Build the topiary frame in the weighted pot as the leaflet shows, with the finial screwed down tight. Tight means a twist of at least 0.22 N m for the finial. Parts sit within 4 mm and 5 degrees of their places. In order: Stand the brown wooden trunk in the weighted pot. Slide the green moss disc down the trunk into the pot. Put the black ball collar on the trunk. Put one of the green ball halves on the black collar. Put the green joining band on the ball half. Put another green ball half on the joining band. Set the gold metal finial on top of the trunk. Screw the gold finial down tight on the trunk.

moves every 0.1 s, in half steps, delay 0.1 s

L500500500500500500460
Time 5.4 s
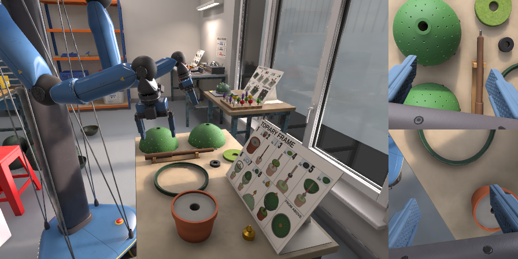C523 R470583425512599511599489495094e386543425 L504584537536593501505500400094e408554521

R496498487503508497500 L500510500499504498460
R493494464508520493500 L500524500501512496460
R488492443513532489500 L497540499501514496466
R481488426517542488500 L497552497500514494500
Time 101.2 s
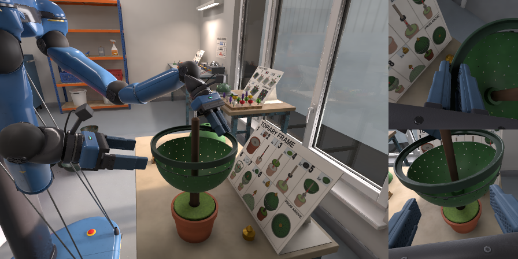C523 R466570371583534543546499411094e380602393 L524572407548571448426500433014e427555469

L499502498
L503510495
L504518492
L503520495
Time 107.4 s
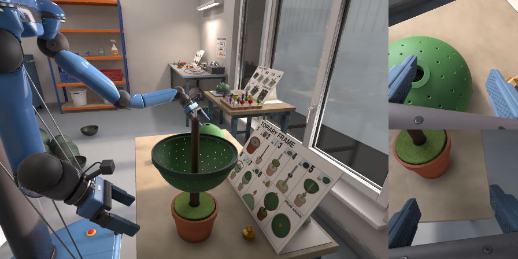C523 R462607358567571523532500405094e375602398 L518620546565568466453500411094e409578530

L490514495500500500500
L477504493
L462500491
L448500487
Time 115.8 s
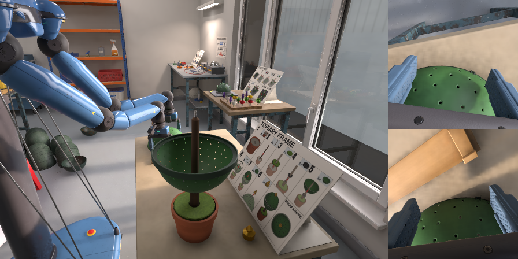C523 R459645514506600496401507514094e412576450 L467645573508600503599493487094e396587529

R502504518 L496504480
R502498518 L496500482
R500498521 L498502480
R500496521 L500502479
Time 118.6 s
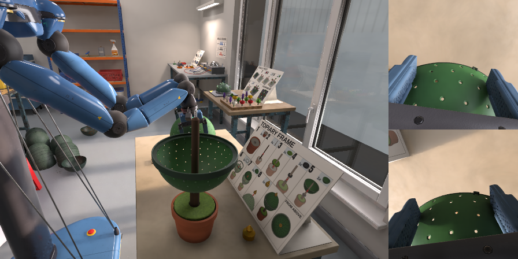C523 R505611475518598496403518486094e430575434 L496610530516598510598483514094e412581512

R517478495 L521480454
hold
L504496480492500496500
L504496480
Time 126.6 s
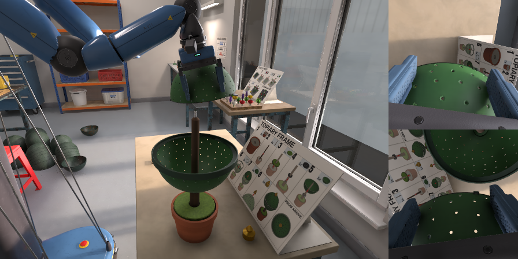C523 R510542411524597495403523493094e424514394 L505543466522597509597477507094e419516474

R523458434508488498500 L510456392492490494500
R522462436508486498500 L508458393492490494500
R521470433508484498500 L502464388492488494500
R516478430506484500500 L497472384492486494500
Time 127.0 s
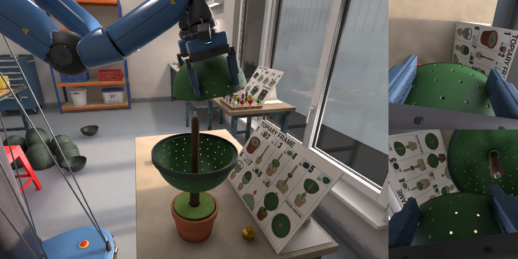C523 R516534392527596498405526485094e428512385 L507535447524596511596475515094e422510463

R506492431506482500500 L484484383492484496500
R495506437507480502500 L473496387492482496500
R479518446506480505500 L457508396491482497500
R464526459506480506500 L446516410491484499500
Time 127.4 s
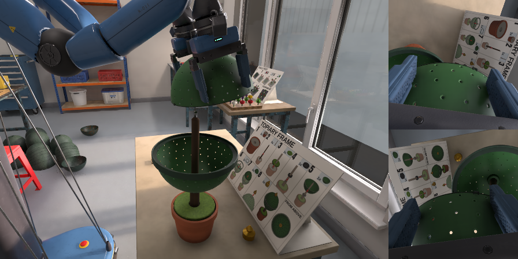C523 R518533373528596501408527473094e430511375 L502534426523596515593474528094e421505452

R462532478505484509500 L451522432491488499500
R465536494503488510500 L463526451490492501500
R475548506502492512500 L480538464489496504500
R483562514503496516500 L493552473487498506500
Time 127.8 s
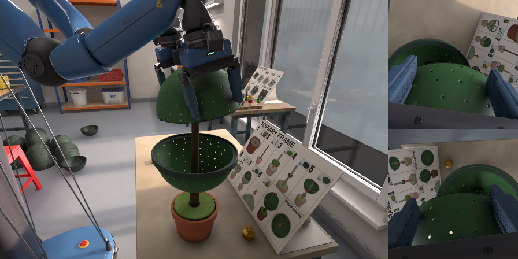C523 R512540365524597502410523464094e425515370 L491541416518597516590477536094e416509446

R488574516502496518500 L502562479486500509500
R491578518500498519500 L507566481486500509500
R491578519500498519500 L507566481486500509500
R490572520501498516500 L505560482486500509500
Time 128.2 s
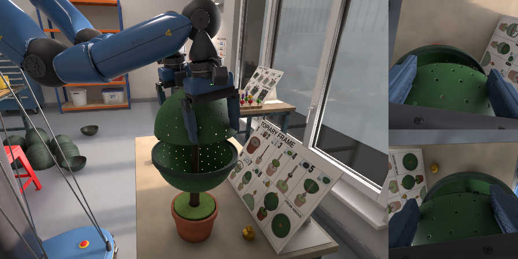C523 R511556364514599499408512463094e425516370 L490557415508599512592488538094e416509447

R489544518 L505534482
R489516518
R489502518506498505500
hold
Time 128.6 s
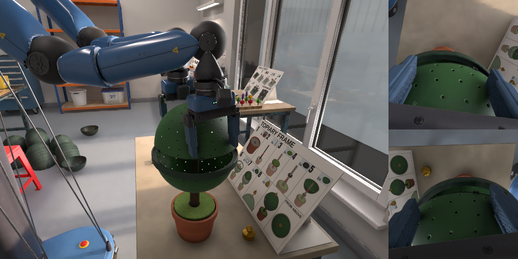C523 R511563364509600497408507462094e426514371 L490565415503599510592493538094e418508448

hold
hold
R490520516513500507500 L509500481497500497500
R490536514515500508500 L507506477502500499500
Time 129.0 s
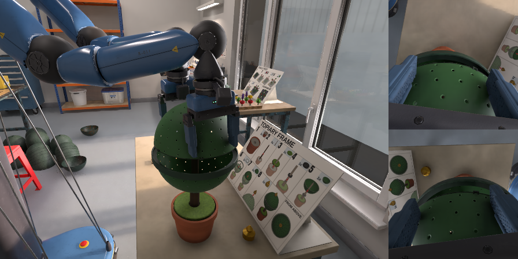C523 R511563364509600497408507462094e426514371 L490565415503599510592493538094e418508448

R492536513513498507500 L507508477
R490526516 L508508479
R489522518 L507510481494500495500
R490520520 L507510483
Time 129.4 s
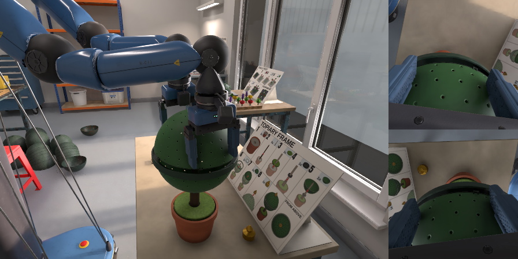C523 R511570363507600501407507463094e427514370 L490569414501599514592494538094e419504446

R490520520 L507510483
R491520519 L507508483
L509500481
hold
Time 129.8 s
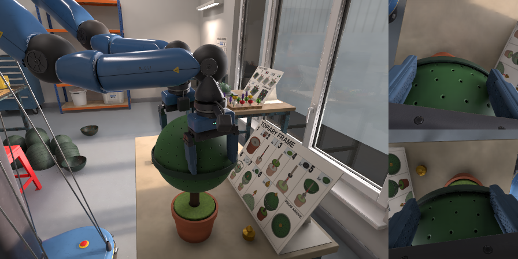C523 R511574364507600501408507463094e427514370 L489573415501599514592494538094e420503446

hold
R491504518
L507494483
R493504511 L505494490
R497504503 L503492495
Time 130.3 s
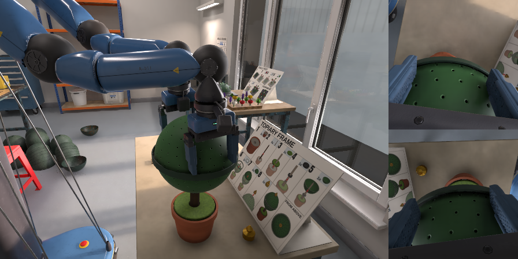C523 R511574364508600501408507462094e427514369 L489573414501599514592493538094e420503445

R499504498 L501494502
R500502494 L498496507
R500500494503500501500 L498498507
hold
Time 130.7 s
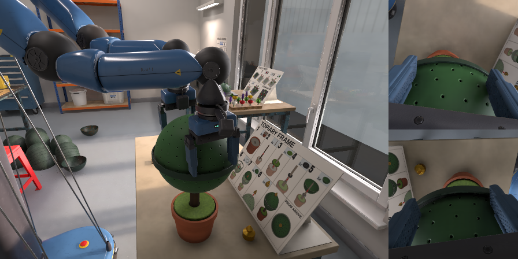C523 R511575363506600503408507462094e428512369 L489572415503599511592493538094e418507447

hold
hold
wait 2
R499500498
hold
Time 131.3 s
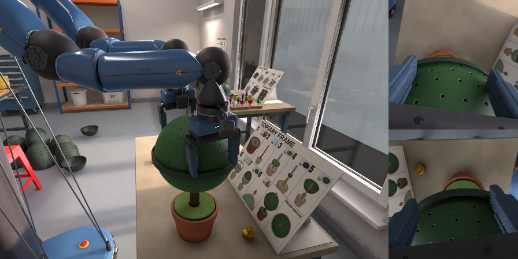C523 R511575362506600504408507462094e428512368 L489572415503599511592493538094e418507448

hold
hold
R503492491 L495490510
R510482478500502500500 L491480524500498500500
R516464470501508497500 L489468537497494499500
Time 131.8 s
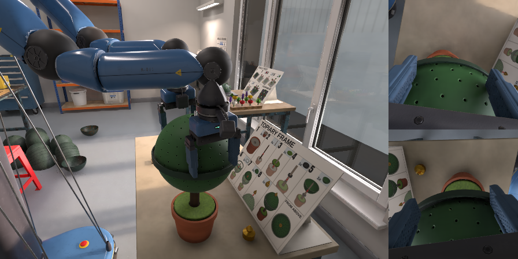C523 R512574361506600504408507462094e429511368 L489571416503599511592493538094e417509448

R519452469503518495472 L490460549495486497500
R527450473506540492500 L499468563491466497500
R534456481510562486500 L508482573486448494500
R538462488516578484500 L515494581481436493500
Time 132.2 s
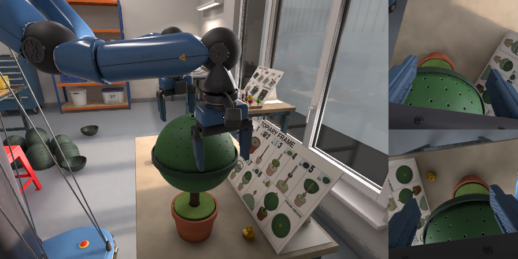C523 R516565355510599505403511479087e431508364 L488564427504600507586493550094e413516456

R536466495522586485500 L517500587479430494500
R534466502527588485500 L515500588477428495500
R531470505529588487500 L512498586477426493500
R528474510532586490500 L509496587477426493500
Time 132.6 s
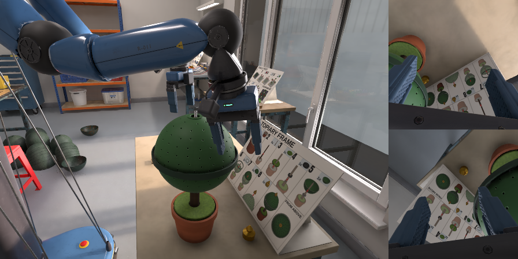C523 R524557353526596509412520543066e431508362 L491563445509599494549501587094e410522468

R524476516537584492500 L507494588475428495500
R520480523542584493500 L507494588474430496500
R518484530545582496500 L505494589472430496500
R517488534548580500500 L504492587472430496500
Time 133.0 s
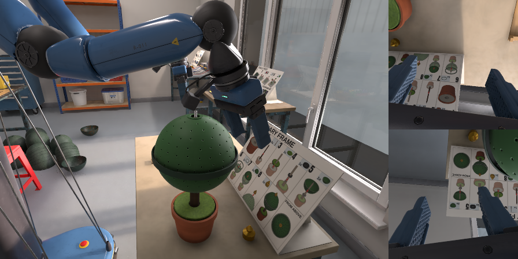C523 R530552357540591513459505591066e429511363 L493562465520597483495518598094e405527480

R514490538549578501500 L502490585472432496500
R509494535542564501500 L500490573474442498500
R505496528534548502500 L499492557479456498500
R502498514520526502500 L499496530489476499500
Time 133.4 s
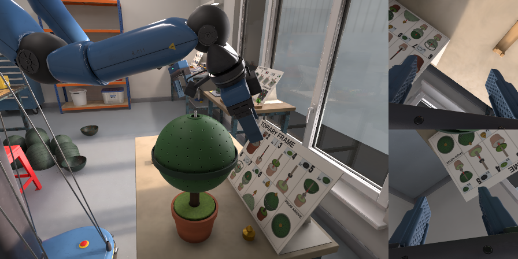C523 R533550365549585519514471595066e426513365 L494560484532591475450539577094e399531488

R501500504
hold
R500500500500500500500
hold
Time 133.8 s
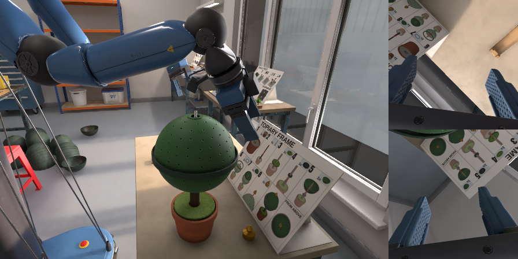C523 R534550366551584520525463589066e426514366 L494559487535590475442542569094e398531490

hold
hold
hold
B500498501
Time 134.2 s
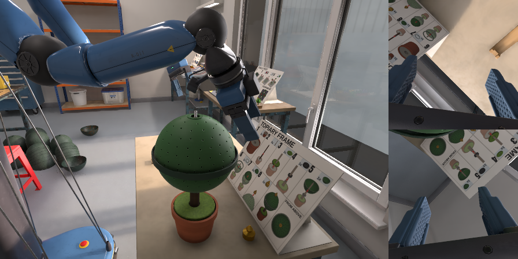C523 R534550367551584520525463589066e426514366 L494559487535590475442542570094e398531490

R499500498 B500493504
B501487508
B502480512
B503472516
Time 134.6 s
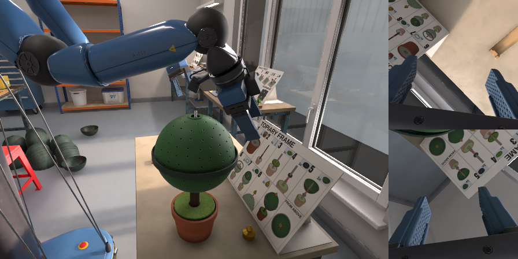C523 R535550367550584521524463590066e427514364 L493559487536590475441543569094e397531488

B503465520
B503460524
B504455527
B505450530
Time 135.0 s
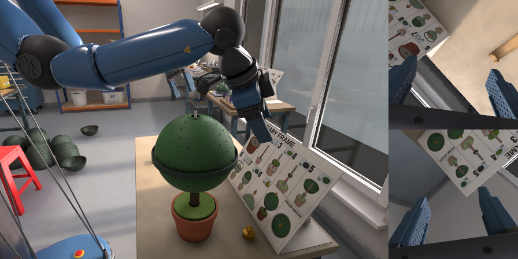C523 R540550364549584524519463591066e433514355 L492559481537590477437542565094e396531477

B505446532
B506442534
B507439536
B507437538
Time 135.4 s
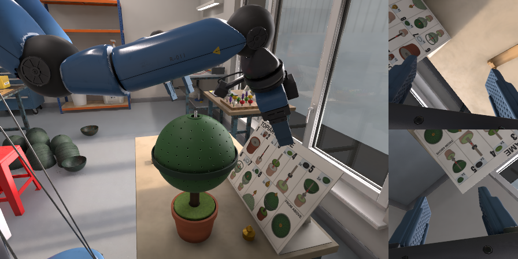C523 R550549360547584528510463593066e444514341 L489559473539590481431542559094e395531458

B506436538
B506436538
B507436538
B507437538
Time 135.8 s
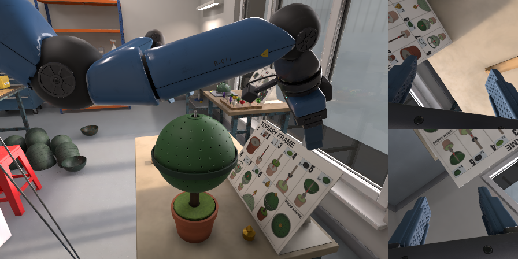C523 R561550357543584534499463593066e458514326 L488559461541590486425542550094e396531437

B506439537
B506442535
B506445532
B505450530
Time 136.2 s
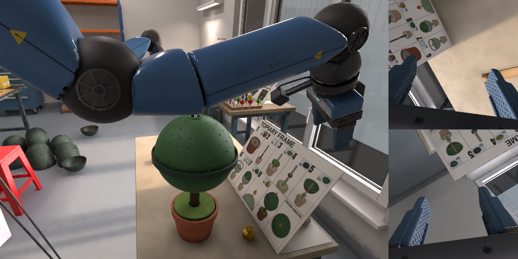C523 R573550356539584539488463592066e474514313 L488559451542590491419542541094e399531416

B504455527
B503460524
B503466521
B502472517
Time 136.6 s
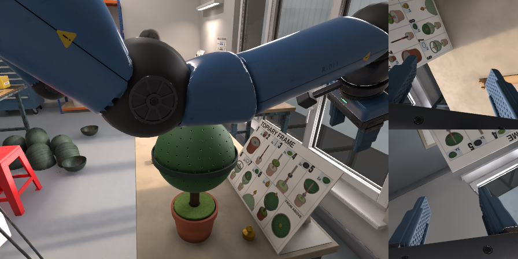C523 R582550356535584542480463591066e487514305 L490559444543590494416542534094e404531401

B502479512
B501486508
B501493504
hold
